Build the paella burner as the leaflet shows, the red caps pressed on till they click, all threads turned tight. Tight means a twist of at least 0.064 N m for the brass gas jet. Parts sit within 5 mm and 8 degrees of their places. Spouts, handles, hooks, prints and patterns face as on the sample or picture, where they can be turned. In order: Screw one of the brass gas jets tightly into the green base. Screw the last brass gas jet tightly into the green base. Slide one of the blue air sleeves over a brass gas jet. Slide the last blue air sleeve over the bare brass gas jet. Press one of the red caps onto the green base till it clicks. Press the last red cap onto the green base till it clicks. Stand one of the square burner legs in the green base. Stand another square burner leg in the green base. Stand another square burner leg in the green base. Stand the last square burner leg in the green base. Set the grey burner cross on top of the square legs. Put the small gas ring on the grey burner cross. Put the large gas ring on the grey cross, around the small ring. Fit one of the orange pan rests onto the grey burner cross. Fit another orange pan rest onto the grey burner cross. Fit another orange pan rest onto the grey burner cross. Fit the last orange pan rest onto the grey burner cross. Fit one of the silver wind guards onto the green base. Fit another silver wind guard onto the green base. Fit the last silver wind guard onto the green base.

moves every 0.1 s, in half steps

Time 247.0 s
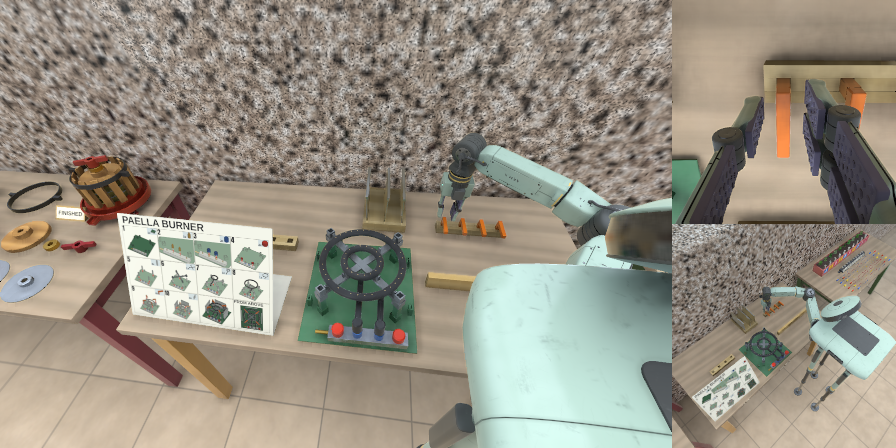C546 R588676431500600505599500487030e649625362

R497538490504500499500
R500524498502500500470
R500514500
R500508500
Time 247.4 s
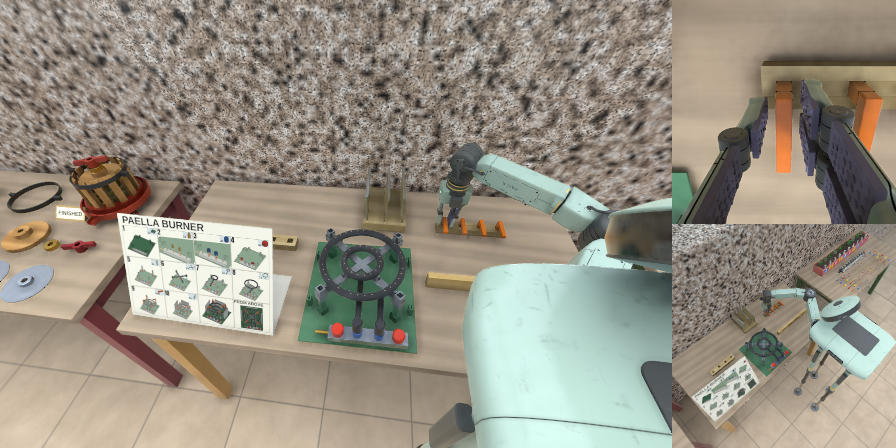C546 R588681430501600506599500487024e650628362

R500504500
hold
hold
hold
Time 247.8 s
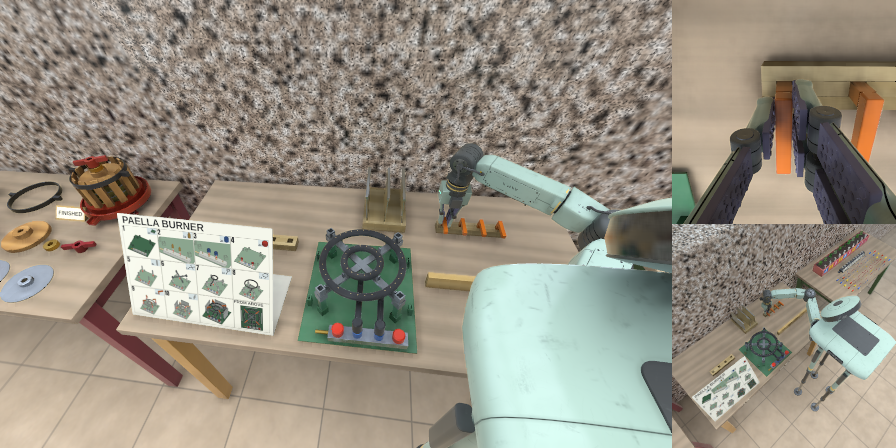C546 R588681430501600506599500487012e650628362

hold
R500490500
R500478500
R500462500
R498454498500498500500
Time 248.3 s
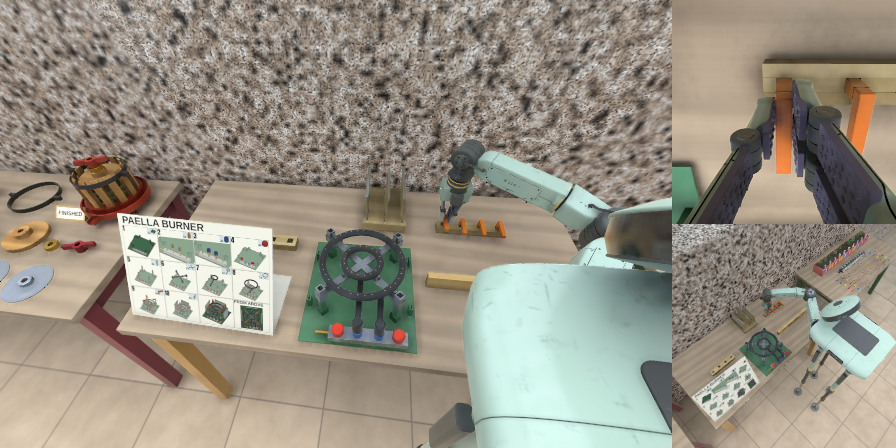C546 R588677430501600506599500487011e650626361

R489452492500488500500
R477454483500478498500
R461460471498468498500e489488508
R450464463498464498500
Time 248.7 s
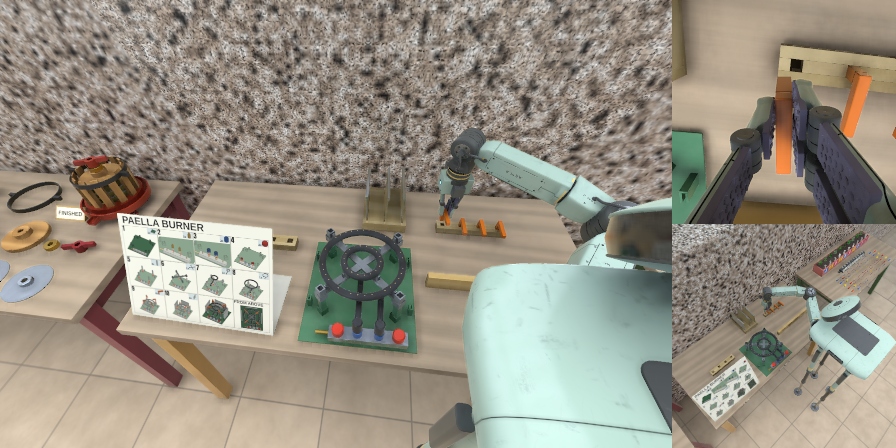C546 R584667426500600506600499502011e648622362

R446468459498462498500
R446468459498462498500
R443466458498460498500e480460505
R446468459498462498500e478454503
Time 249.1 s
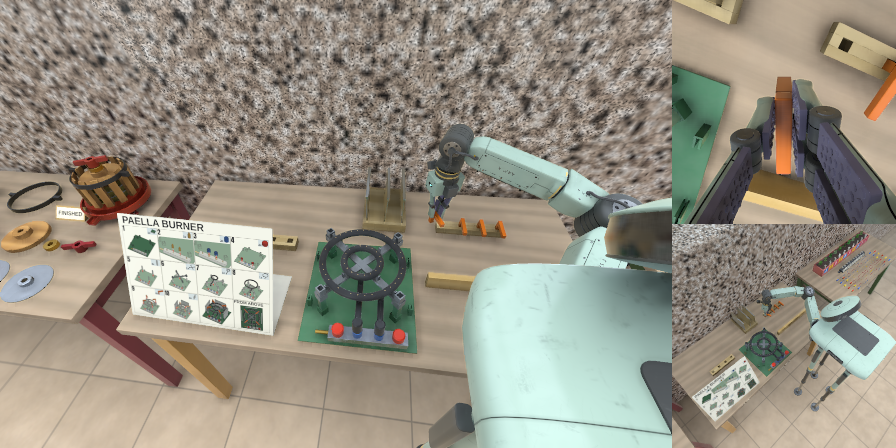C546 R572661418501600505596498530011e644617364

R445468457498462498500e477466507
R448468459498462500500
R446466459498462498500
R446468459498462498500
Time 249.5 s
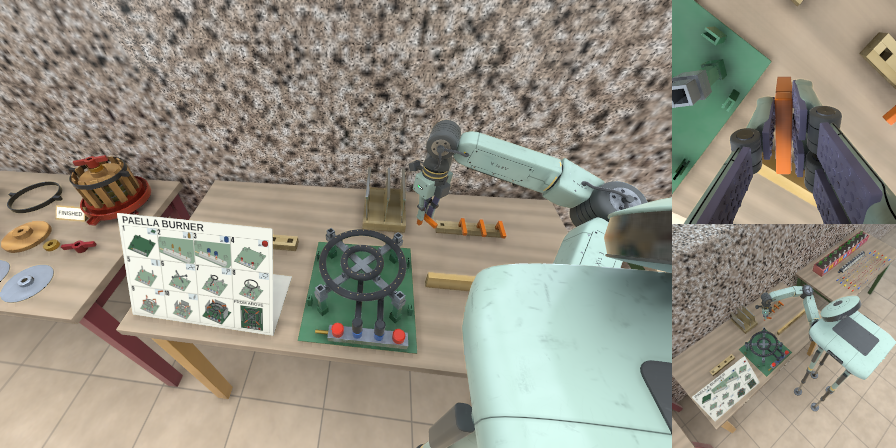C546 R562654410500600504585498552011e639611367

R444468460500462498500
R443468458500462500500
R445468457498462500500
R446470459498462498500
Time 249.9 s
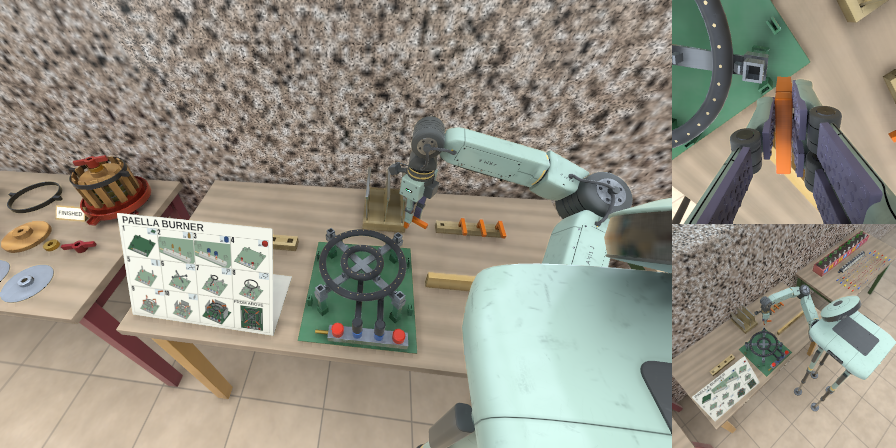C546 R549647400500600504565497576011e632608370

R444472460498462498500
R443476458498460498500
R443482458498462500500
R441486456498462500500
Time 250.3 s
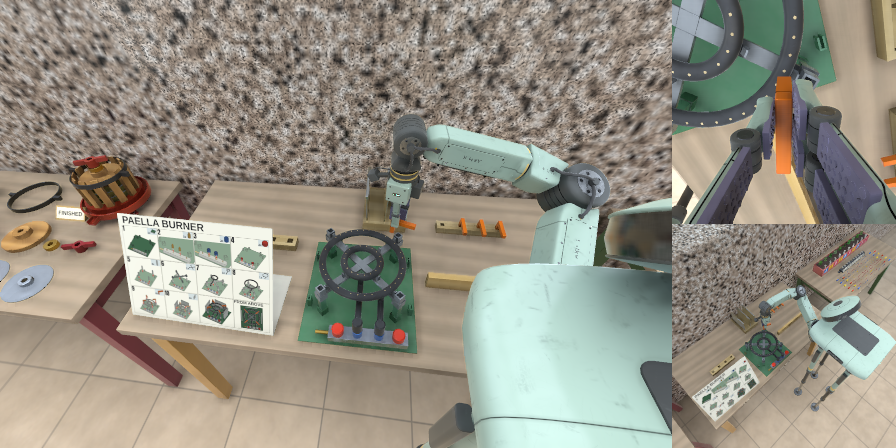C546 R537642391501600503541497591011e622606375

R441492456498462500500
R443496456500462500500
R441498454500462500500
R441498456498462500500
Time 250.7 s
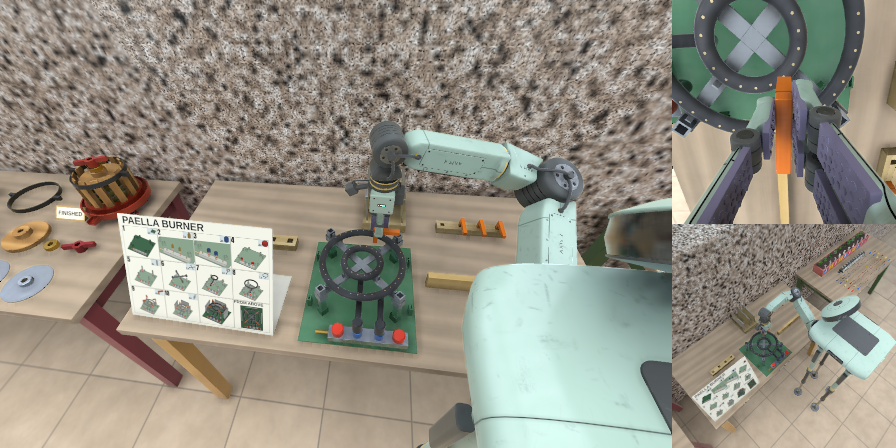C546 R526641383500600502517498599011e610605379

R439500456498462500500
R441502456498462500500
R441502456498462500500
R441504456498464500500e433510512
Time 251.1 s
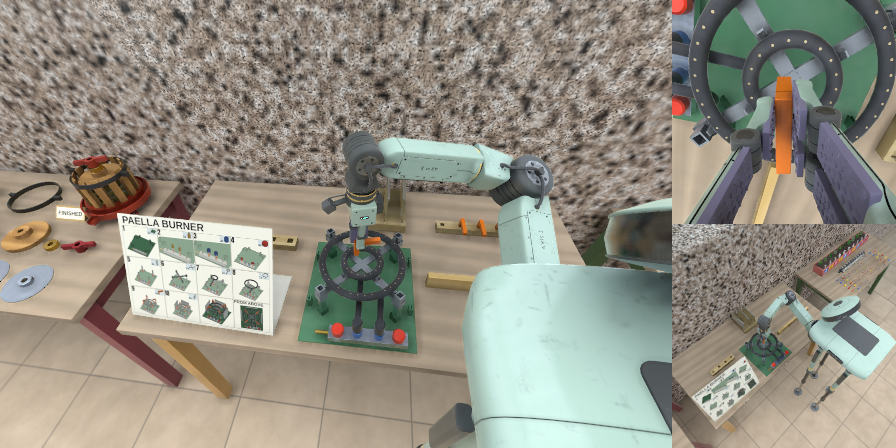C546 R511641372500600501484499599011e597605382

R441508454500464500500
R441512454500462500500
R441512456500462500500
R443512458498462500500
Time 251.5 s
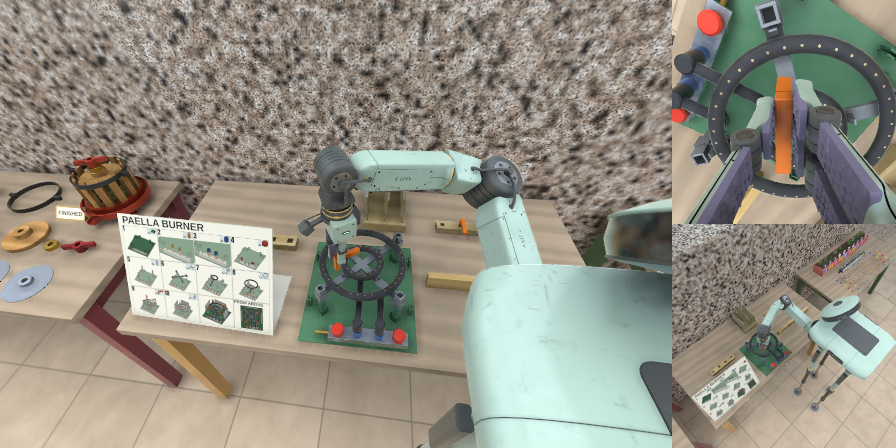C546 R499643363501600501458499591011e582607383

R446512459498464500500
R454512464498470502500
R470514476500480502500
R486518490500488500500
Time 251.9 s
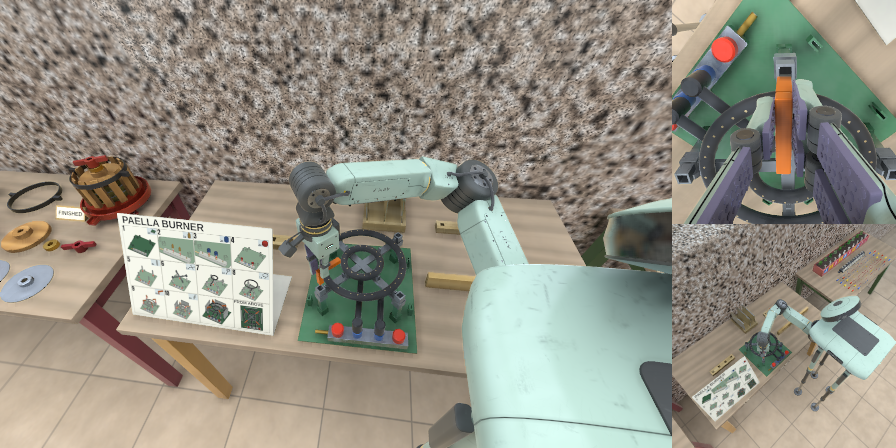C546 R489646355500600500439500580011e572609383

R495512497
hold
hold
hold
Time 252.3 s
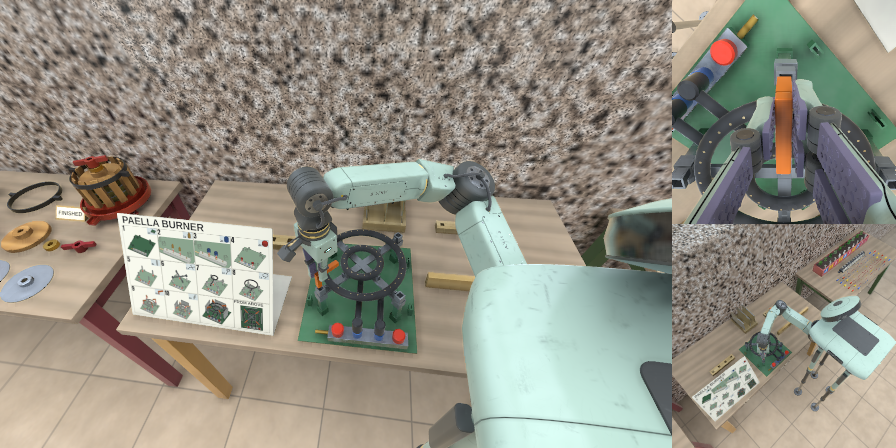C546 R489648355501600500438500578011e571610383

R501510504
R503522506498500500500
R503528506
R500528502
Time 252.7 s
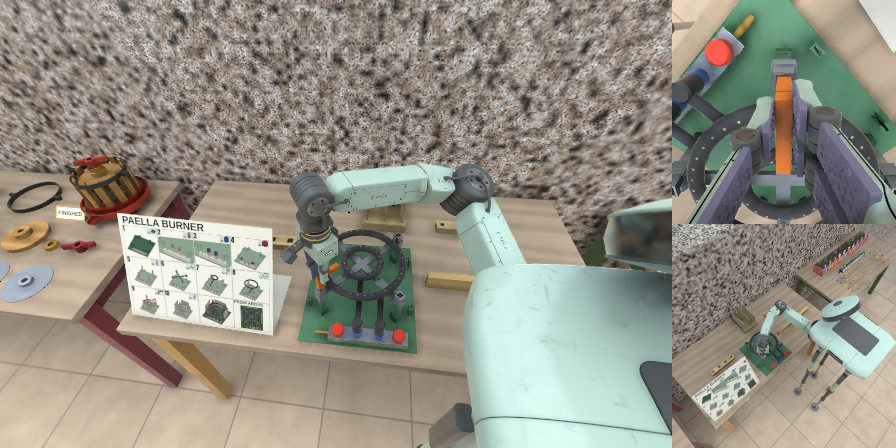C546 R489652356500600499438501578011e572612384

R500528500
R500524500
R500516500500500502500
hold
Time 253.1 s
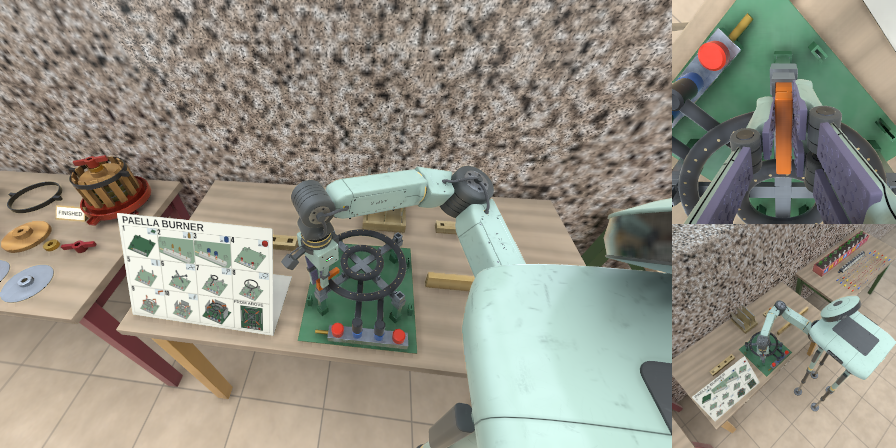C546 R489656356500600499438500578011e572614385

hold
R500502500
R500502500500500500510
hold
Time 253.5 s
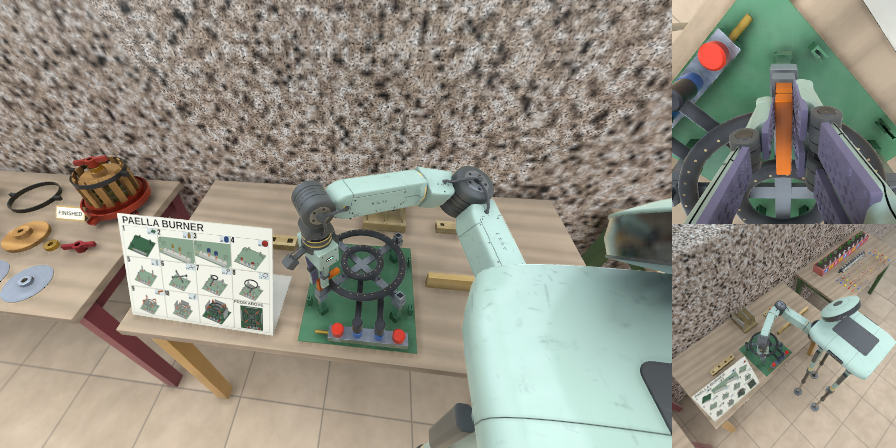C546 R489656356500600499438500578015e573614385

hold
hold
R500496500
R500480500
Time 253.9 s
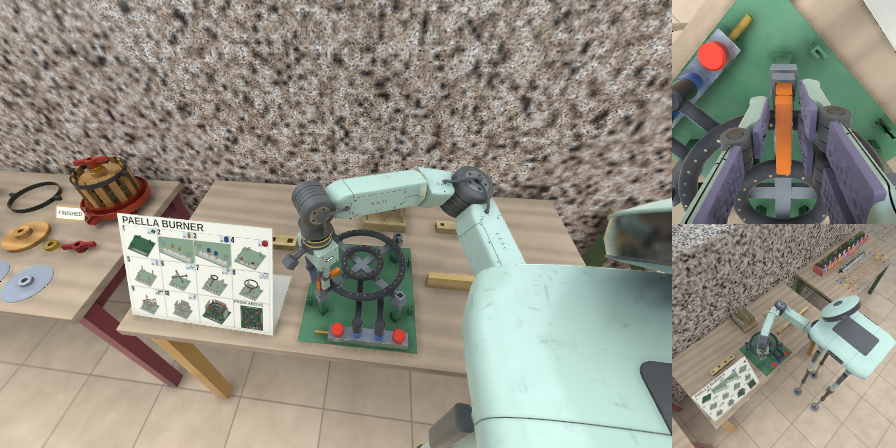C546 R489656356500600499438500578022e573614385

R502464502500502500500
R513460508500510500500
R525470517500520500508
R543484530500530498500
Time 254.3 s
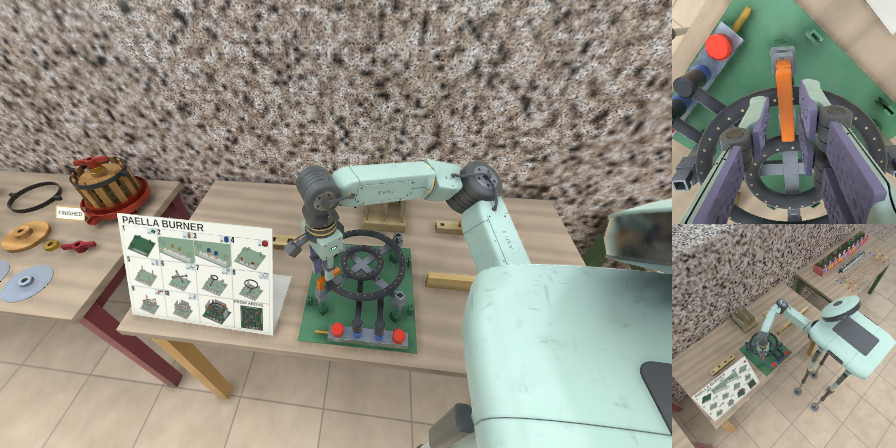C546 R492649358500600499446500584023e575610384

R558494538500536498500
R567500545500538500500
R567502545500538500500
R567500543500538498500e570504498
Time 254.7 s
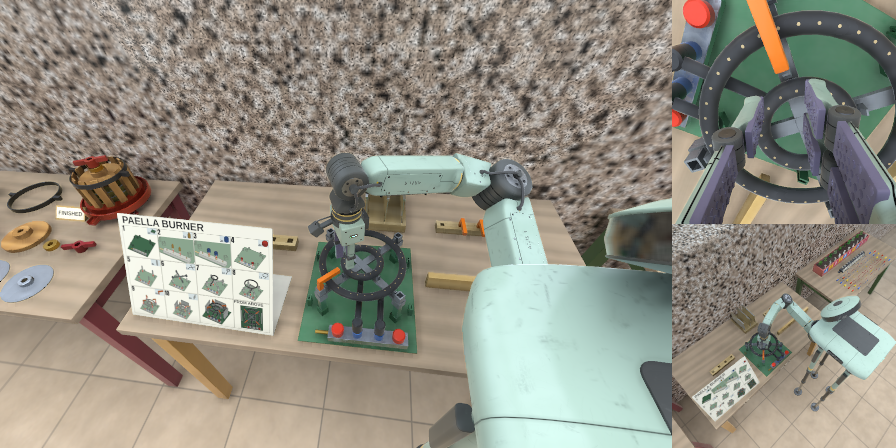C546 R506648367500600499472500596030e591609384

R567500543500538498500
R567500545500538500500
R567500545500538500500
R565500545500538498500
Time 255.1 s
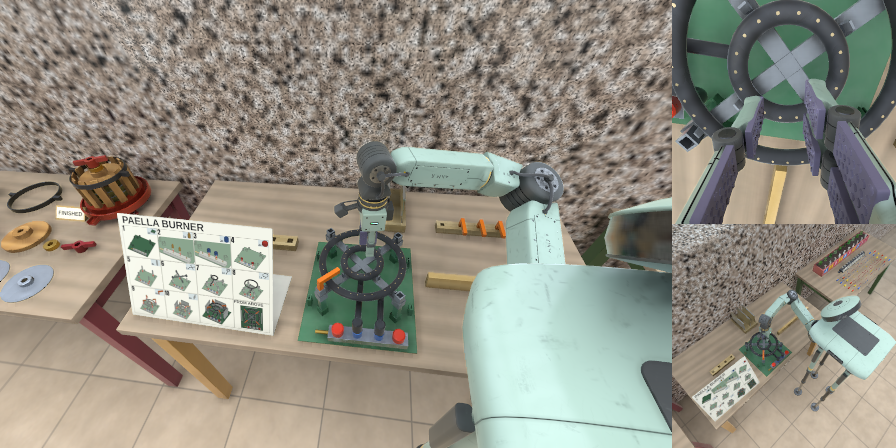C546 R521648377499600499499501600030e607610382

R565500545500538498500
R567500545500538498500
R567500543500538500500
R567502545500538500500
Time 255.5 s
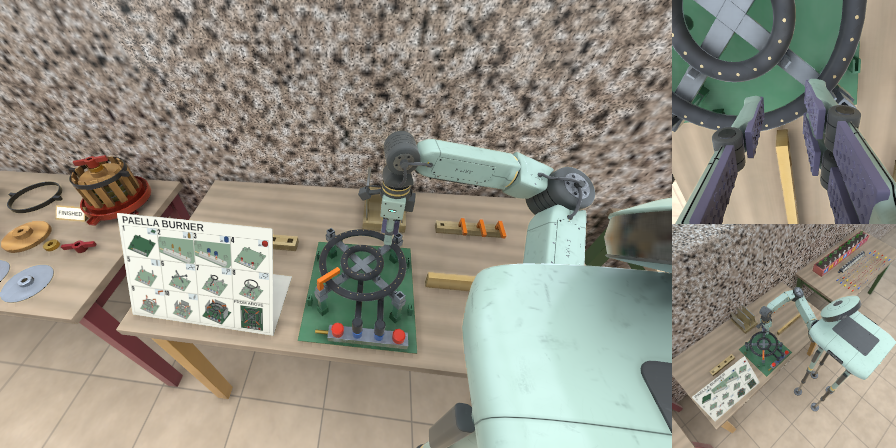C546 R535649386499600499528501596030e620611377

R567504545500538500500
R565508543500538498500
R565512543502538498500
R565516543502538498500
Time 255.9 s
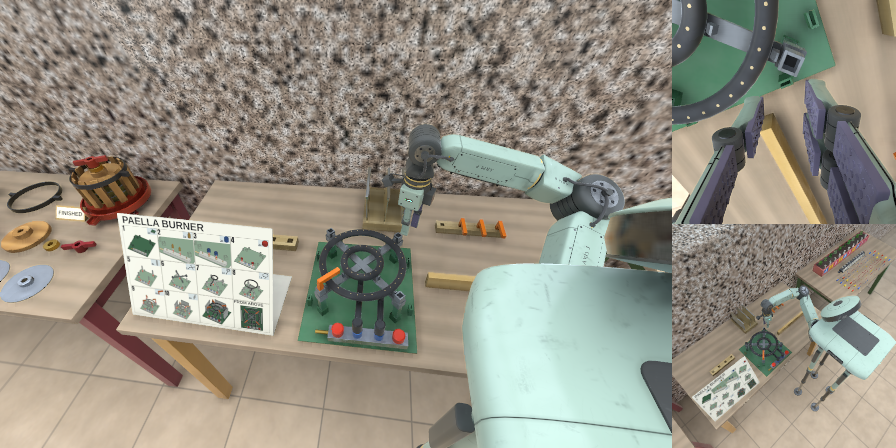C546 R549650396500600499553501585030e632611372

R567518545500540500500
R565520543500538500500
R565522543500538500500e537514476
R563524543500538498500e533516479
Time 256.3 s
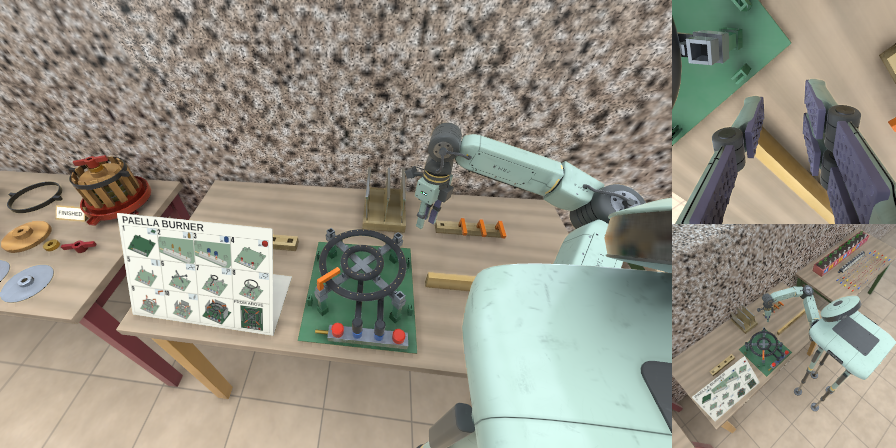C546 R563655405499600499575501566030e641614366

R563524541502538498500
R565524543502540500500
R563524541500538500500
R565526543500538500500
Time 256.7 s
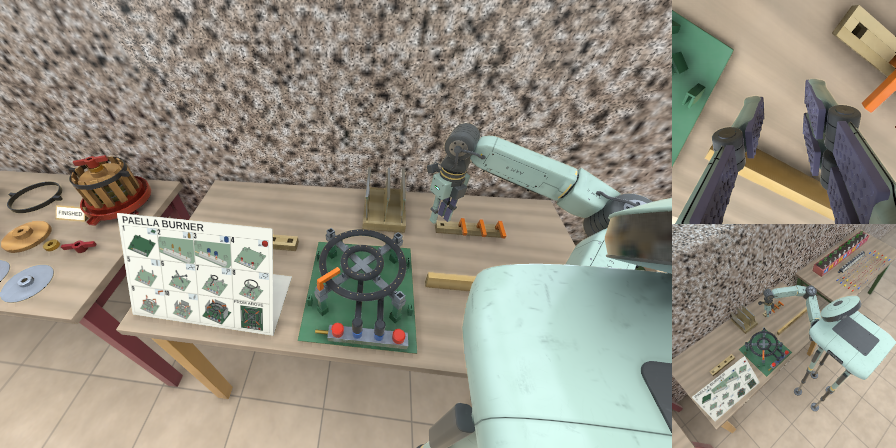C546 R576660414499600499591501542030e647616361

R563524541502538500500
R565524541502538498500
R563524541500538498500
R563524541500538500500
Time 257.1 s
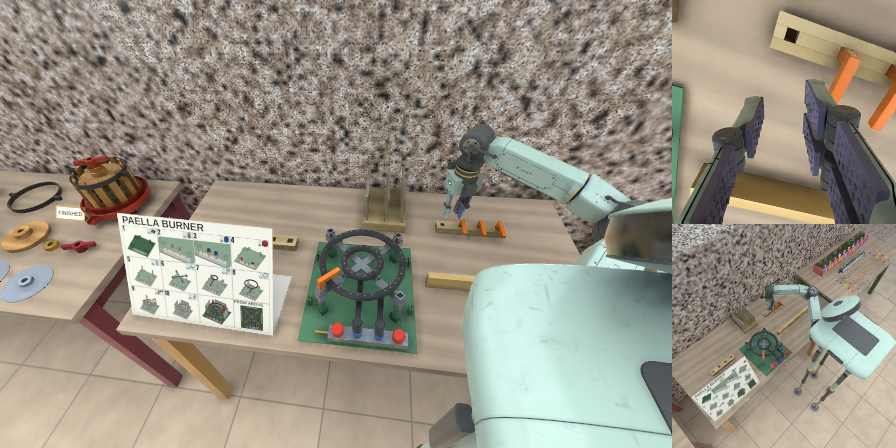C546 R590666423500600499599501515030e651618358

R561522542502536500500
R556522536502534500500
R549520533502530500500
R536514523500520498500
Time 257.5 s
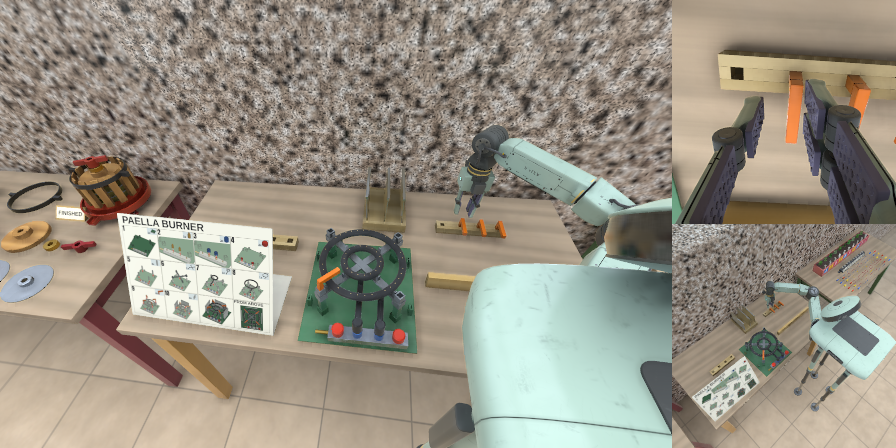C546 R602670430499600500600501491030e653620357

R520506515500512498500
R509502507500506500500
hold
hold
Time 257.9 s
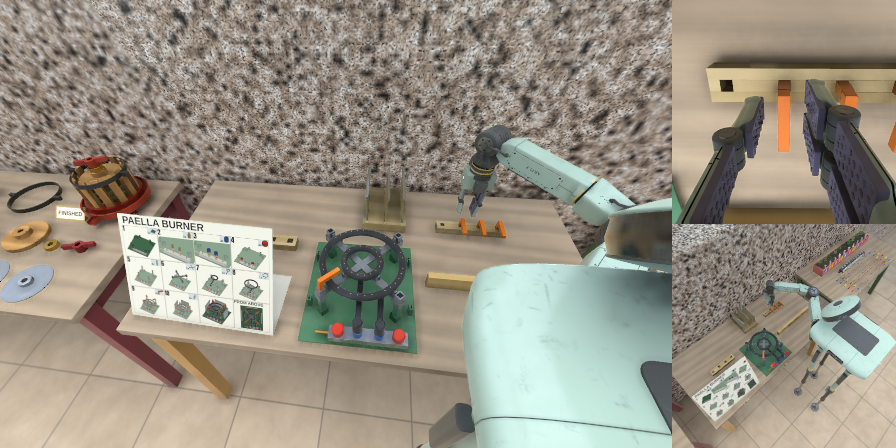C546 R603671432499600499599501487030e653621357

hold
R497510492506500499500
R496522484508500499500
R497536480508500499500
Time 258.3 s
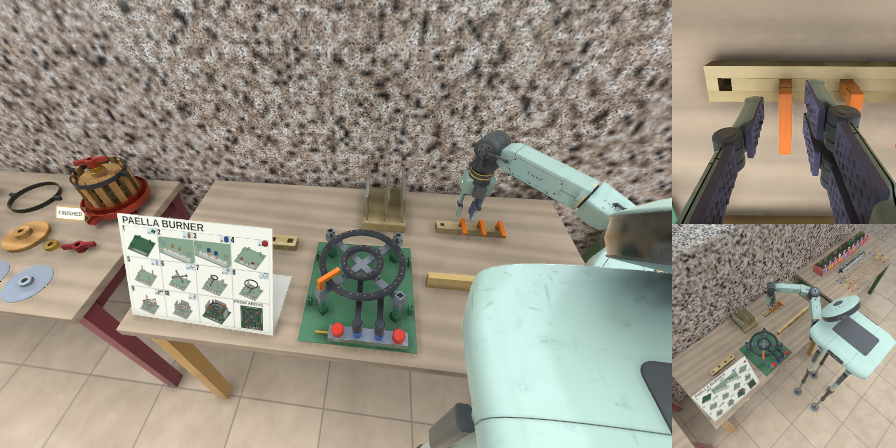C546 R603673429500600503599500487030e655621355

R498542484508500499500
R499536492
R500524498502500500470
R500514500
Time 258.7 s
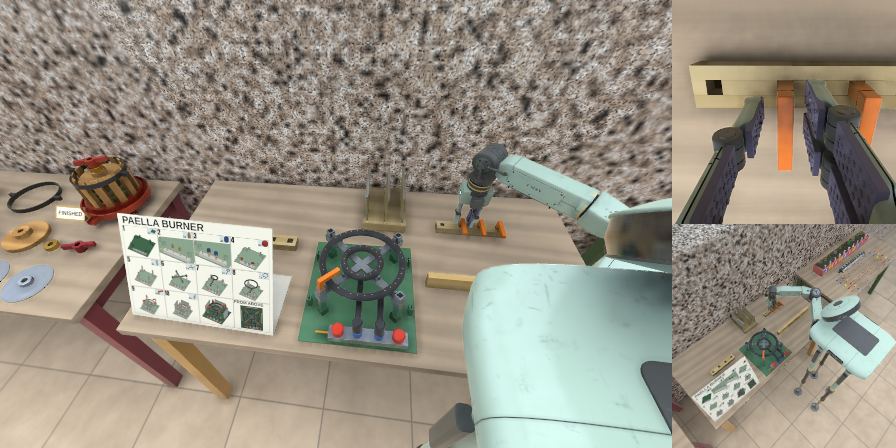C546 R603680428501600506599500487030e657625352

R500508500
R500504500
hold
hold
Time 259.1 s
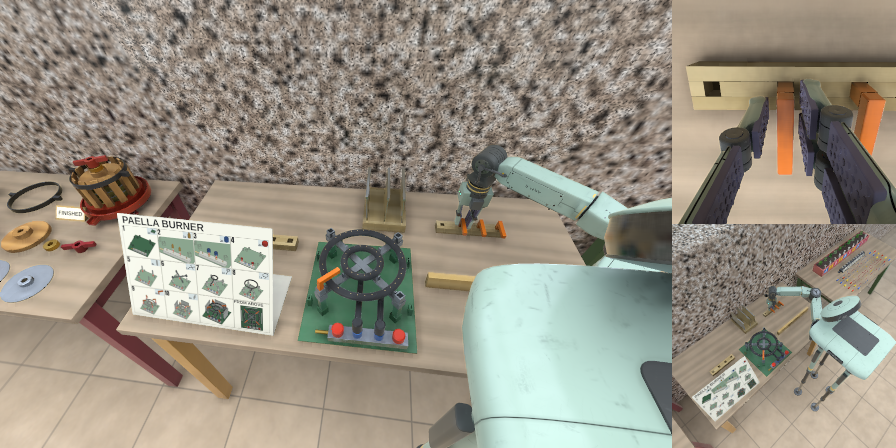C546 R603681428500600506599500487019e657625352

hold
hold
hold
R500488500
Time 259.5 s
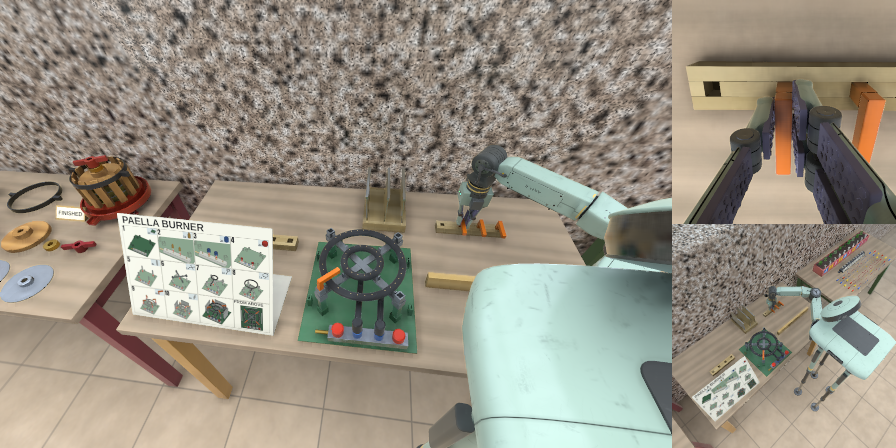C546 R603681428501600506599500487012e657625352

R500476500
R500462500e496490503
R498454498
R483452496500494500500
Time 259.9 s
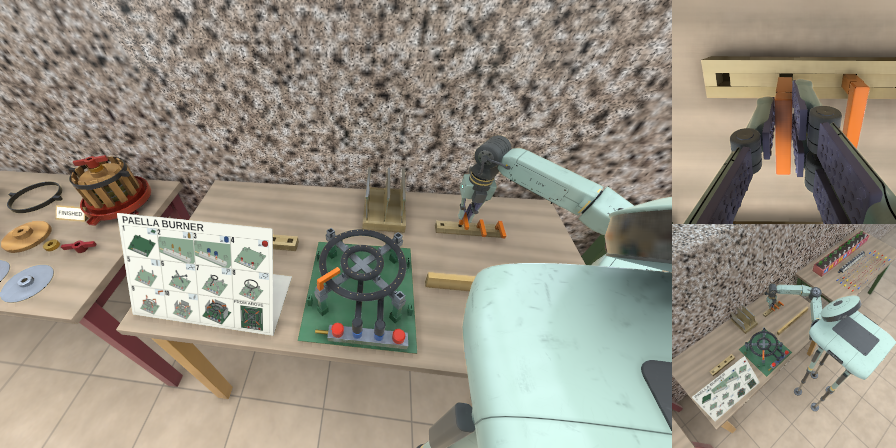C546 R602673428500600507599500488012e657623352

R462452491500490498500
R435454485498484498500
R416456480498482498500
R406458479498480498500
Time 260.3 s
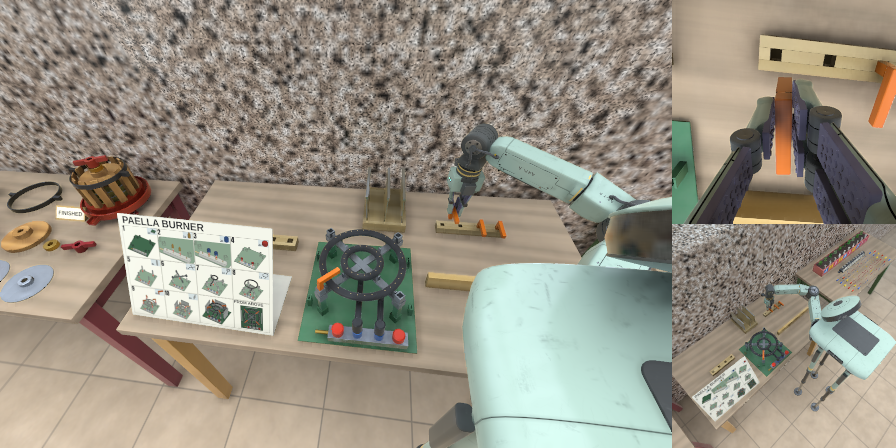C546 R588663424501600506600499500012e652617357

R404456478498480500500
R406458477498480500500
R404456478498478500500
R404460478498480500500
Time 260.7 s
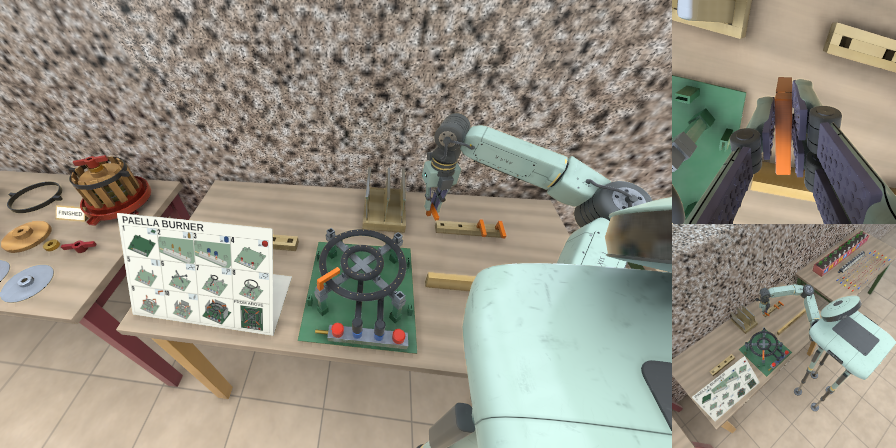C546 R567654420501600504599499515012e641611365

R402462478498480500500
R404468478498480500500
R402472478498478500500
R400480476498478500500
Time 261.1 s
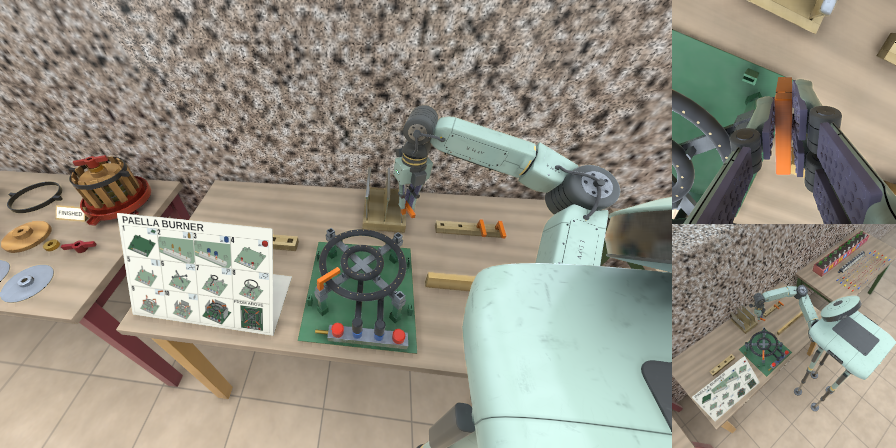C546 R546648415501600503595499530012e627606372

R400484476498480500500e422494534
R395488475498480500500e418498532
R395492475498480500500
R395496475498478500500
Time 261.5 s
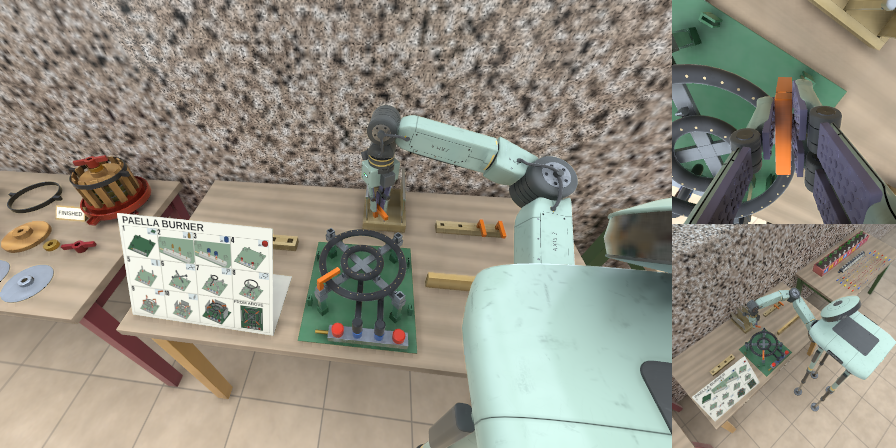C546 R525645410501600501590499544012e609605379

R395498475500478500500
R398500477500480502500
R398500477498480502500
R412500480498484500500
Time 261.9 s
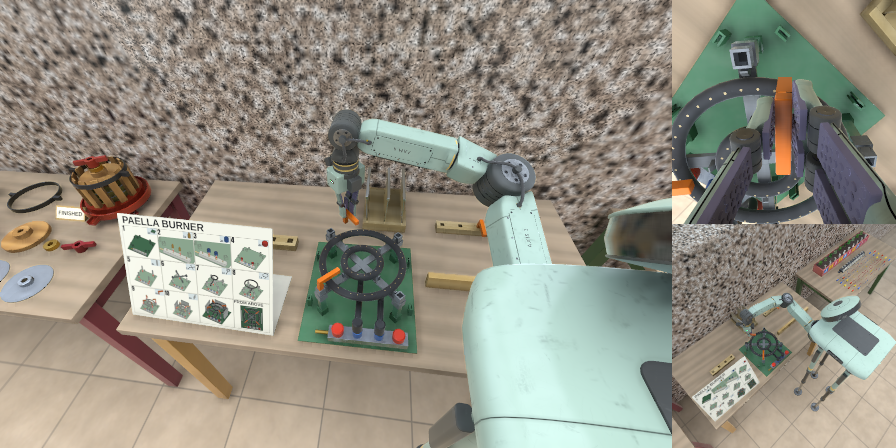C546 R503645405501600500582500557012e590605382

R427502484500486500500
R454506489500490502500
R477512493500494502500
R494510499
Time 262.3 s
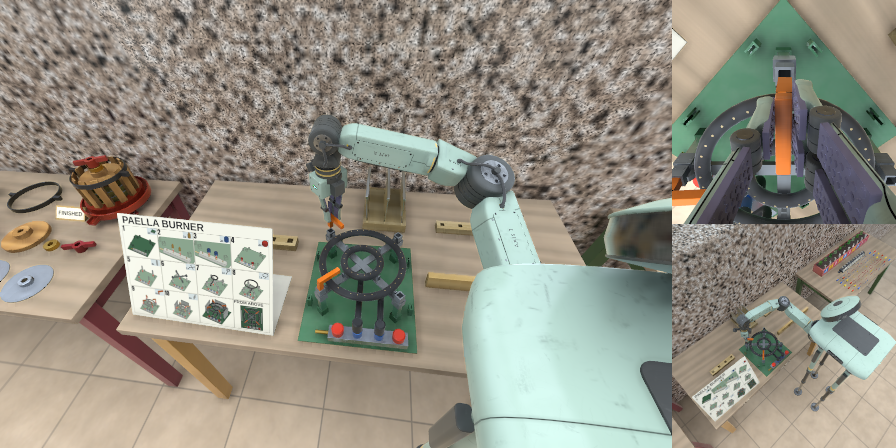C546 R494647403500600500578500562012e580606382

R498504500
R500500500
hold
R502502500
R502512502498500502500
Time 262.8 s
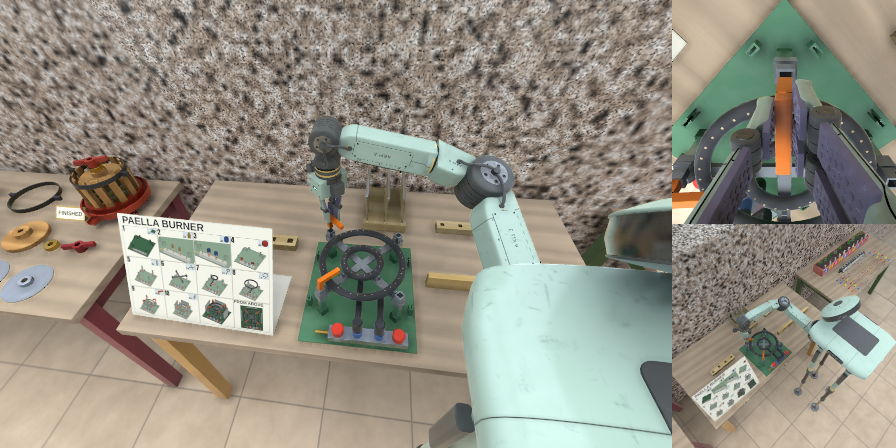C546 R494648403500600500578500562012e580606383

R502522502497500505500
R502528502
R502530500
R500530500
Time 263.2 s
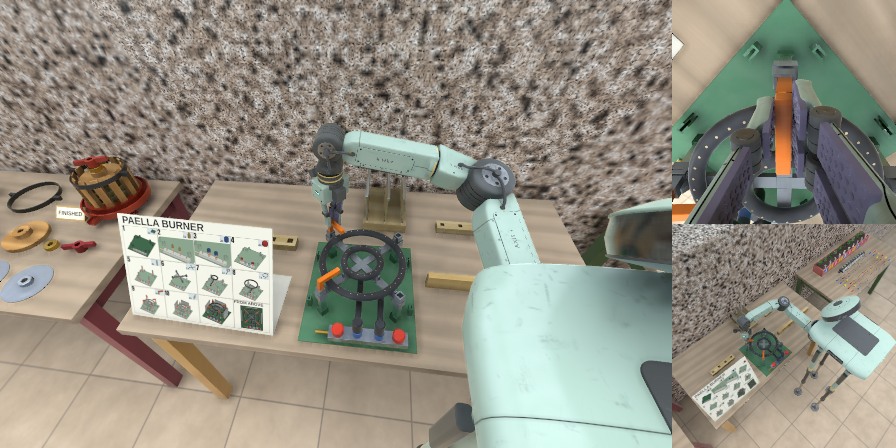C546 R494653403498600499578502562012e582609384

R500526500
R500516500
hold
hold
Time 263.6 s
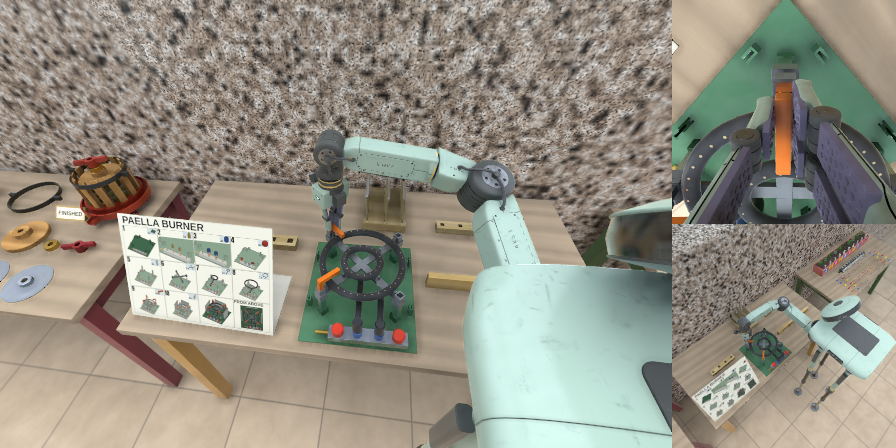C546 R494656403498600499578502562012e583610384

R500506500498498500510
R500506500500498500509
R500504502500500500500
hold
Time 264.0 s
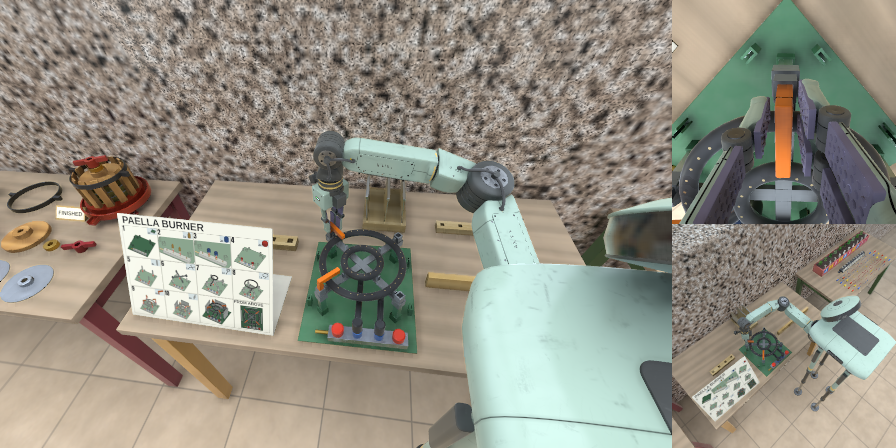C546 R494657403498600499578502563021e583611385

R502496500
R500480500
R502464500
R514464502500504500500
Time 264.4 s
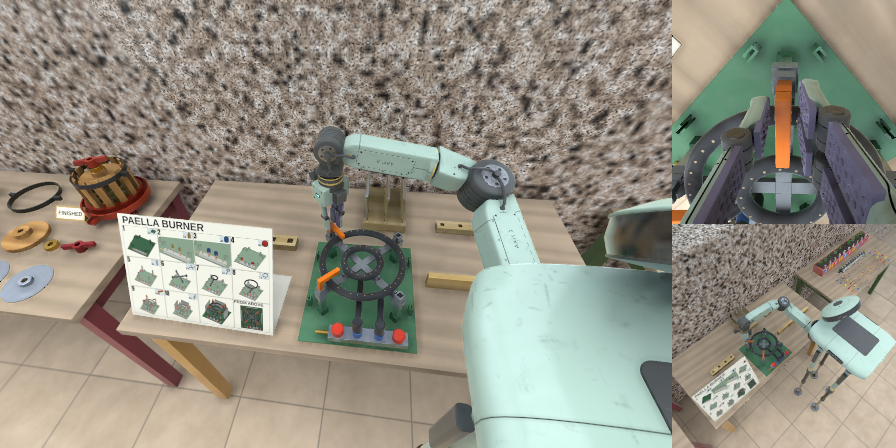C546 R494654403498600498578503563021e582609384

R533474507500508500509
R563494513500514498500
R585510518500516498500
R598518522500518500500
